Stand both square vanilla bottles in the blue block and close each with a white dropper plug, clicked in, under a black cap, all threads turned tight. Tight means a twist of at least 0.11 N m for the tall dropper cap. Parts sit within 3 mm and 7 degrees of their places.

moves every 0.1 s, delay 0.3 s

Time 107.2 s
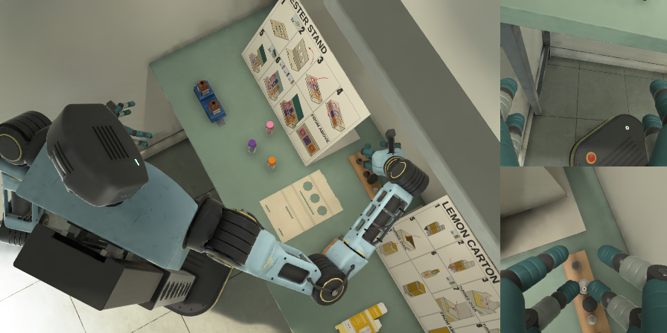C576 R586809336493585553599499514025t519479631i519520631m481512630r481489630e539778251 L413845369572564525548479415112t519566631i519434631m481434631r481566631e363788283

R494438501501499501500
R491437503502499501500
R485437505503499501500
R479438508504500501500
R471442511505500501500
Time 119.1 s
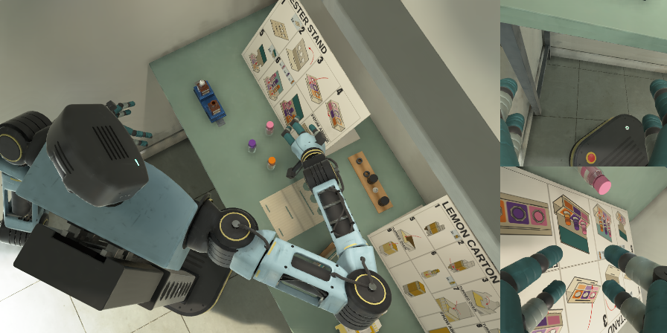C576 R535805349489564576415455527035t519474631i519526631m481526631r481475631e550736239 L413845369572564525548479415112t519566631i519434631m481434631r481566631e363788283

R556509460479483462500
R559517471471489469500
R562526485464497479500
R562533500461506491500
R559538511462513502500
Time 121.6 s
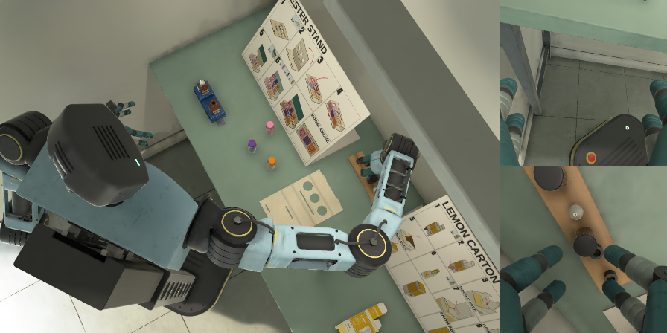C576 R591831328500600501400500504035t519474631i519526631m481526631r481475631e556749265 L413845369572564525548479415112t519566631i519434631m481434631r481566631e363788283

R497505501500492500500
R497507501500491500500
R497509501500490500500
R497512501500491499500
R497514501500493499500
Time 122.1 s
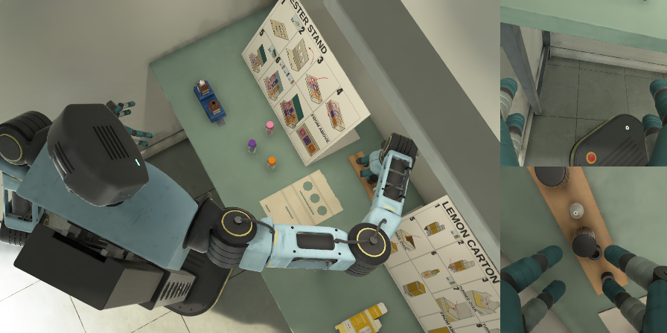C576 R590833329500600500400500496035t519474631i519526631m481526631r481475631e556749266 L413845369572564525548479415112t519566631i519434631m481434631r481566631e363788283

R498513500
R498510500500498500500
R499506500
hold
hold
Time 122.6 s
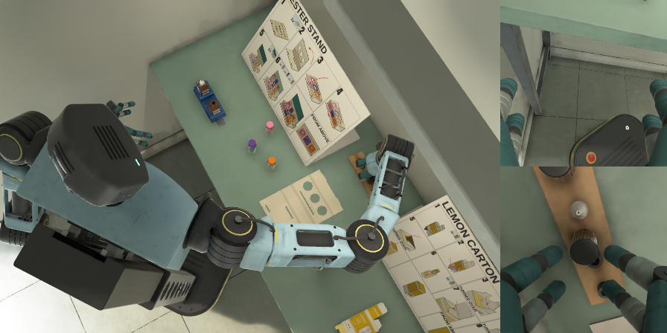C576 R590838329500600500401500487035t519474631i519526631m481526631r481475631e556752268 L413845369572564525548479415112t519566631i519434631m481434631r481566631e363788283

hold
R498499499
hold
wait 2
R499499499
R499499498
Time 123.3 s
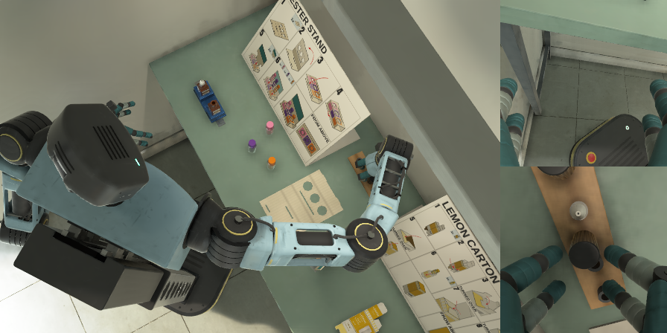C576 R590839329500600500401500487035t519474631i519526631m481526631r481475631e556752268 L413845369572564525548479415112t519566631i519434631m481434631r481566631e363788283

hold
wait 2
Rt500506500i500494500m500494500r500506500
Ri500490500m500490500r500510500
Rt500506500i500495500m500494500r500505500
Rt500506500i500495500m500495500r500505500
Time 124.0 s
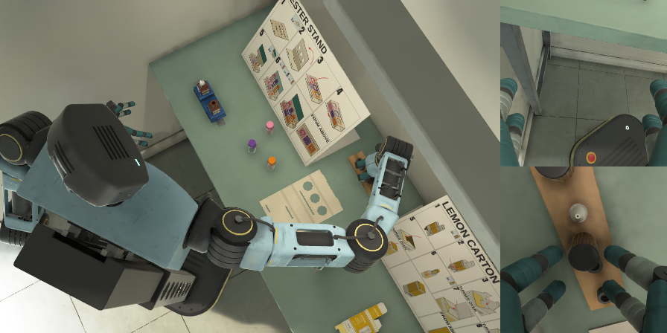C576 R590839329500600500401500487033t519475631i519525631m481525631r481476631e556752268 L413845369572564525548479415112t519566631i519434631m481434631r481566631e363788283

Rt500506498i500491497m500492498r500508498
Rt500517492i500473487m500475488r500525488
Rt500526486i500460475m500465477r500536477
Rt500523488i500464478m500474483r500526483
Rt500520492i500467483m500482490r500518490
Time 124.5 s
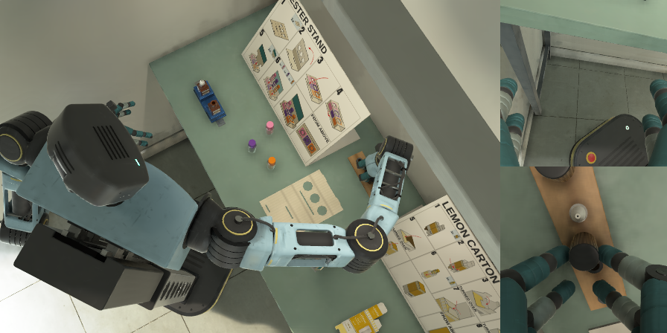C576 R590839329500600500401500487019t519483631i519518631m481510628r481490628e556752268 L413845369572564525548479415112t519566631i519434631m481434631r481566631e363788283

Rt500513495i500475489m500491496r500510495
Rt500508498i500483494m500498500r500503500
Rt500508498r500502500
Rm500498499
R499494500t500508498i500485495m500499500r500502499
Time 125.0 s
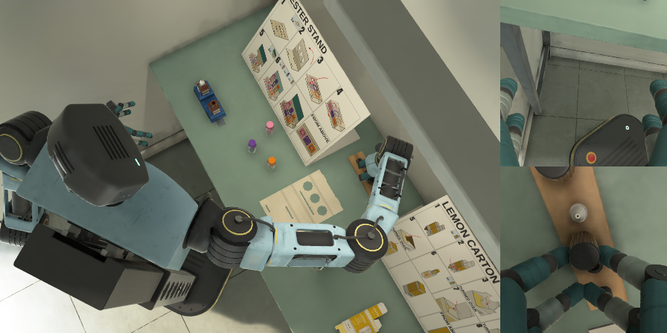C576 R590839329500600500401500487019t519483630i519518631m481506627r481494627e556752268 L413845369572564525548479415112t519566631i519434631m481434631r481566631e363788283

R499486500i500487496r500501500
R492478498502495497500t500508498i500488496m500500501r500500499
R479473495505486492500t500507498m500501500r500499500
R464471492510475487500t500506498i500489496r500499500
R452473489514467483500t500507498i500488496
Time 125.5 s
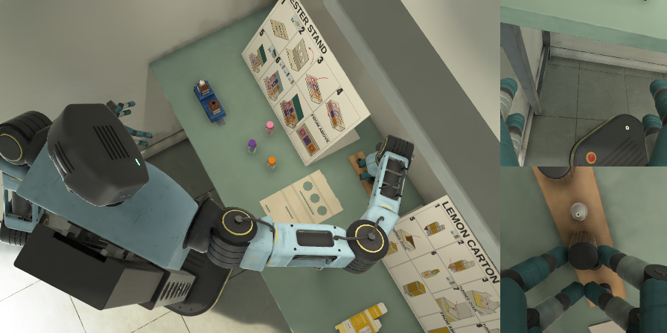C576 R589836329501600501401501486019t519482631i519518631m481507628r481493628e556750266 L413845369572564525548479415112t519566631i519434631m481434631r481566631e363788283

R444476486518461482500t500508497i500487495m500498499r500502499
R440479485521458482500t500509497i500485495m500496499r500504499
R438482484523457485500t500510496i500483493m500495498r500505498
R437483486525456487500t500511496i500481492m500493497r500507497
R436485490527456490500
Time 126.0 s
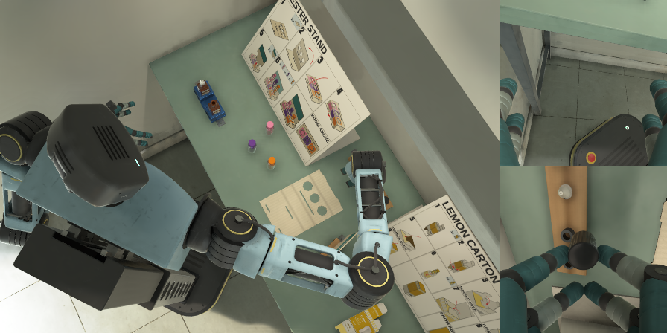C576 R573826326520595523419529449019t519482631i519518631m481507628r481493627e553738246 L413845369572564525548479415112t519566631i519434631m481434631r481566631e363788283

R434485496527456493500m500494497r500506497e480481470
R432486506526457496500
R432487517523461498500
R435490529519466499500
R440492539515472499500
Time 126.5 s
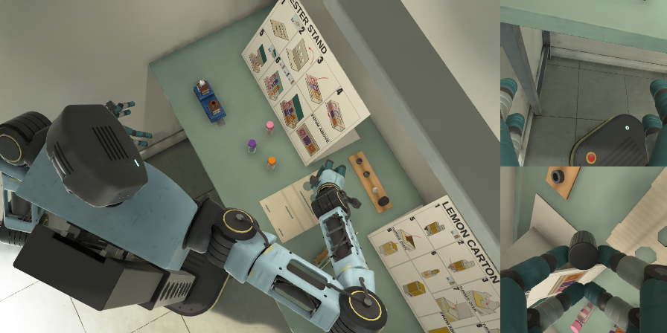C576 R551820324511579560461559429019t519483631i519517631m481506627r481494627e546728233 L413845369572564525548479415112t519566631i519434631m481434631r481566631e363788283

R445494548510478498500
R450495554506484498500
R453496558503488497500
R453497559500491496500e520531563
R452496558497493495500e515527573
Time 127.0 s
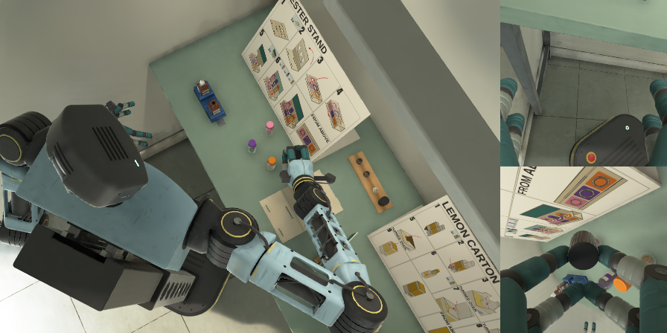C576 R526815338485564575492575435019t519483631i519517631m481506627r481494627e548734235 L413845369572564525548479415112t519566631i519434631m481434631r481566631e363788283

R450495557494494494500
R448495554490495493500
R445494551486496491500
R442493547482496490500
R438492543478497489500
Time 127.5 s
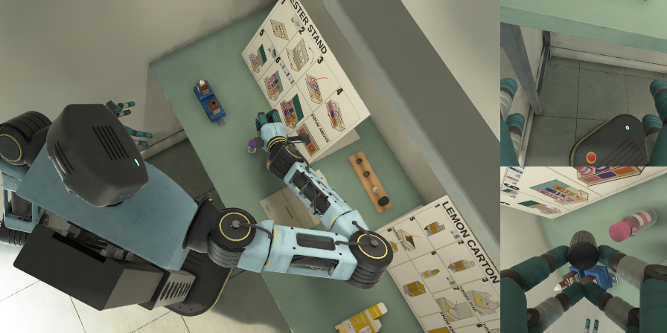C576 R506814365479568570505572431019t519483631i519517631m481506627r481494627e557747268 L413845369572564525548479415112t519566631i519434631m481434631r481566631e363788283

R435491538474498488500
R432490534470499487500
R431490529468499488500
R432490526467500489500
R436493522469500490500
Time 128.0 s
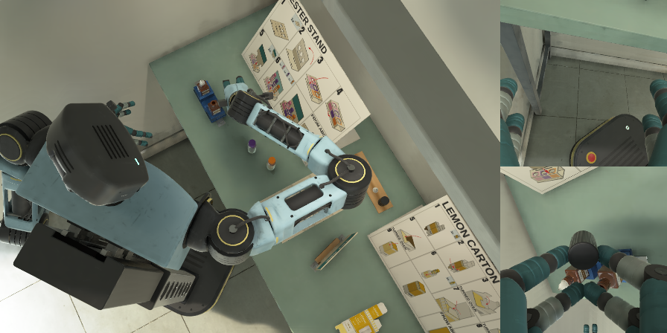C576 R483813383488589545515546413019t519483631i519517631m481506627r481494627e545746310 L413845370572564525548479415112t519566631i519434631m481434631r481566631e363788283

R443497518473500492500
R457503513480500495500
R474509506
R489511502495500499500
hold
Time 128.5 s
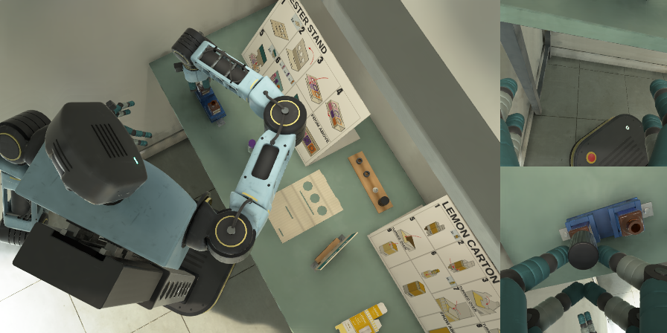C576 R459811393500600504519504402019t519483631i519517631m481506627r481494627e512744335 L413845370572564525548479415112t519566631i519434631m481434631r481566631e363788283

Rt500507498i500486495m500499500r500501500
R500501499501500500500t500504499i500491497m500504501r500496501
hold
hold
Rt500506498i500490496m500500501r500500501
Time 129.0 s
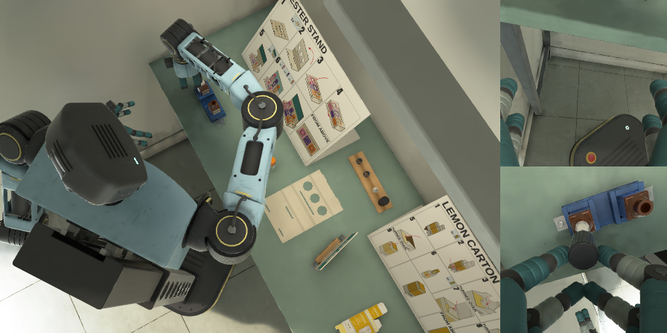C576 R456814393501600499519499402019t519482631i519517631m481508628r481493628e506746337 L413845370572564525548479415112t519566631i519434631m481434631r481566631e363788283

Rt500507498i500488496m500498500r500502500
R502500498t500508498i500487496m500497499r500503499
R503500498i500488496
Rt500507498i500489496m500499499r500500499
Rt500506498i500490496m500501500r500499500
Ri500490497m500502501r500498501
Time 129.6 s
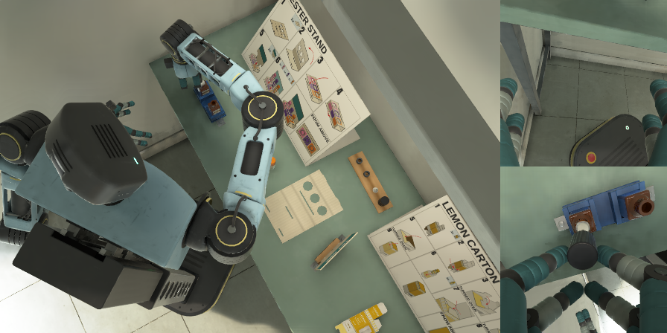C576 R457814393501600500519499402019t519482631i519517631m481508628r481493628e506746337 L413845370572564525548479415112t519566631i519434631m481434631r481566631e363788283

hold
hold
R501500499
R502501499
R503502500501500501500
R504502500
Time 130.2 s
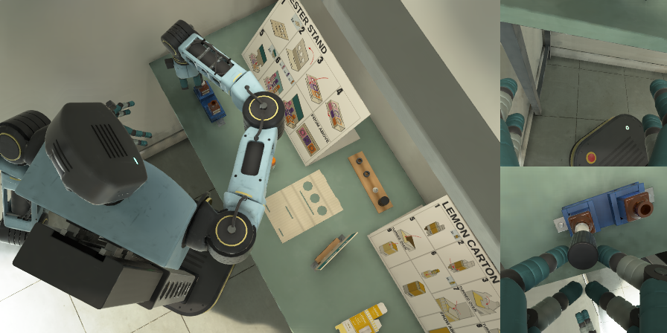C576 R457814393501600500519499402020t519482631i519518631m481509629r481491628e507746337 L413845370572564525548479415112t519566631i519434631m481434631r481566631e363788283

R505502500
R505503500501500501500
R504503500
R503504500
R502505499
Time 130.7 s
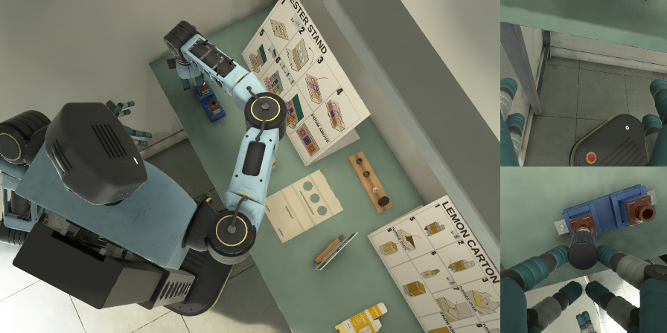C576 R458816394500600500519501402020t519482631i519518631m481509629r481491629e508747336 L413845370572564525548479415112t519566631i519434631m481434631r481566631e363788283

R501505499
R501506499
R500505499
R500506499
R500506499
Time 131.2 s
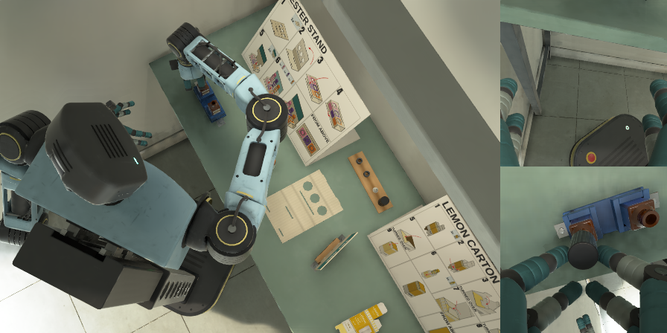C576 R459818394499600501519501402020t519482631i519518631m481509629r481491629e508748336 L413845370572564525548479415112t519566631i519434631m481434631r481566631e363788283

R500506498
R500505498
R500505498
hold
hold
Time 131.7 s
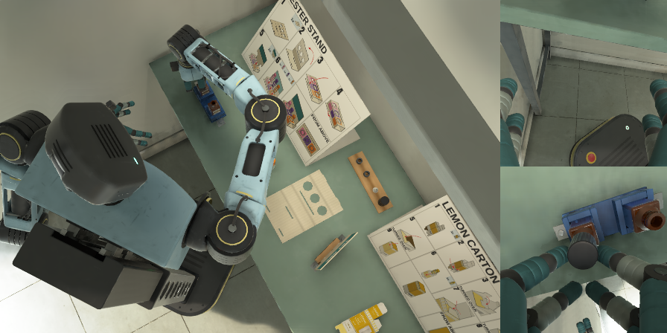C576 R459820394499600501519501402020t519482631i519518631m481509629r481491629e508749336 L413845370572564525548479415112t519566631i519434631m481434631r481566631e363788283

hold
R501499502500514500500e497497501
R501499504500529500500
R502500508500547500500
R503500509501560500500
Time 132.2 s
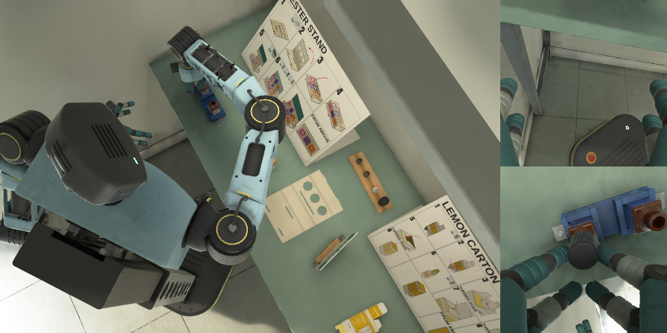C576 R459821394499600501516501401020t519482631i519518631m481509629r481491629e507750336 L413845370572564525548479415112t519566631i519434631m481434631r481566631e363788283

R505500510501568500500t500507498i500488495m500498499r500502499
R506500509501572500500t500508497i500486494m500496498r500504498e493502502
R508500508500573500500t500509497i500484494m500495498r500505498e495500501
R510500506500573500500t500511496i500483493m500494497r500506497e497500501
R512500504501573500500t500513495i500480491m500492496r500508496e501500501
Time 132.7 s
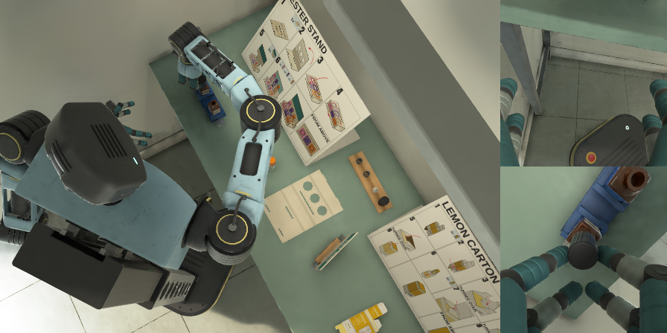C576 R460821398500600501441501420019t518482631i519517631m481508628r481492628e505751336 L413845370572564525548479415112t519566631i519434631m481434631r481566631e363787283

R512500502501573500500i500480492
R513500499501574500500r500507497
R513500497500574500500i500479491m500492496r500508496
R512500494500574500500
R511500492500573500500e511502497
